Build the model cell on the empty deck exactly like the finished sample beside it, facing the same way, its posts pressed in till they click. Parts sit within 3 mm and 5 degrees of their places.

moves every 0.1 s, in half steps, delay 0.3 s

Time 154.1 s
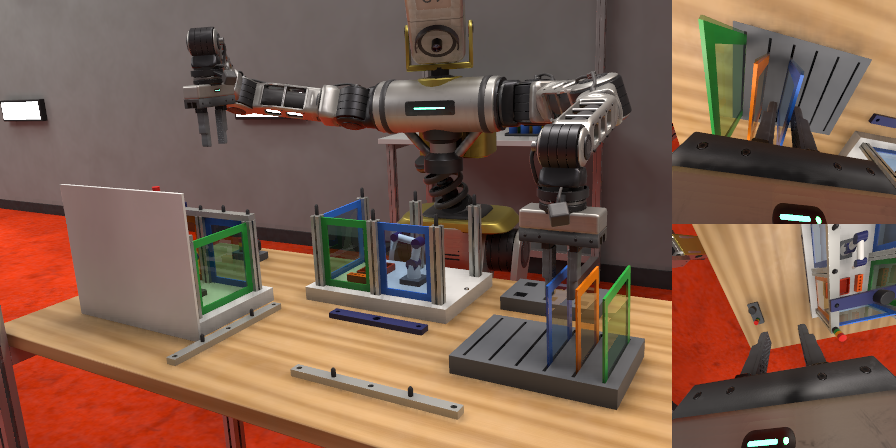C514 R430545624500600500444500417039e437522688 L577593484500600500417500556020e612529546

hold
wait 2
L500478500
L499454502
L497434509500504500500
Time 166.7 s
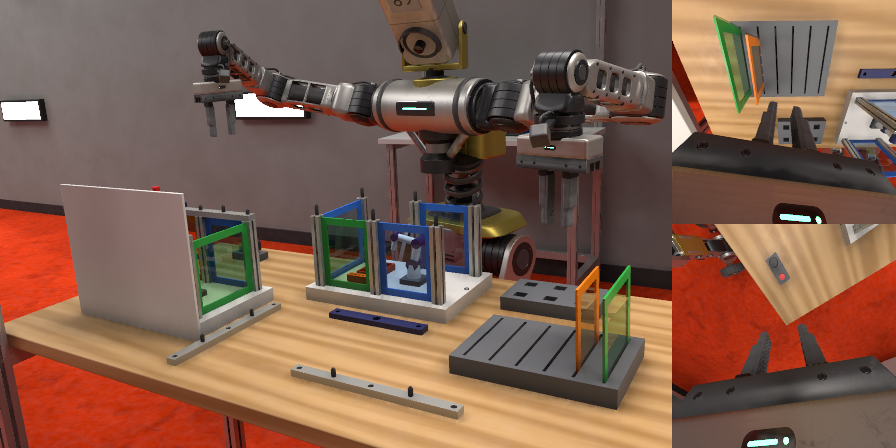C514 R426545672500600500419500441039e455522730 L581569488500600501426499568020e625527542

L501542490
L499526497
L498508499
L498500499500500500500
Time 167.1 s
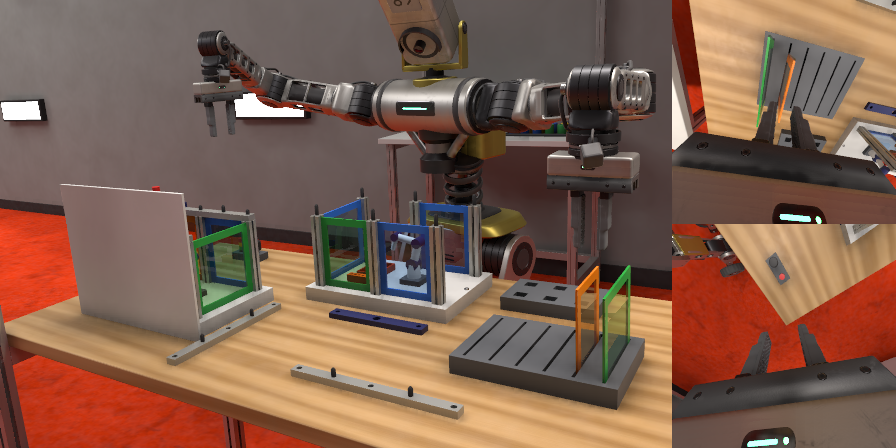C514 R426545672500600500419500441039e455522730 L585576479500600500417500556020e622527541

hold
hold
L498516499
L498534499
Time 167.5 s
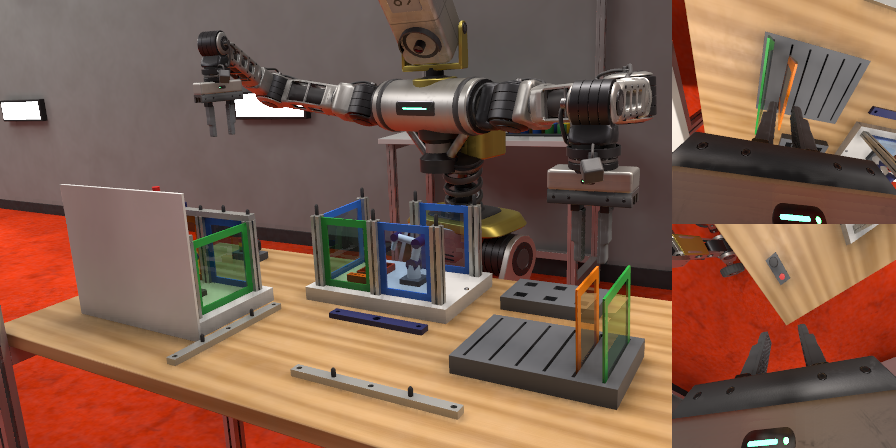C514 R426545672500600500419500441039e455522730 L585578479500600500417500556020e622527541

L498546499
L500550500
L500546500
L500538500
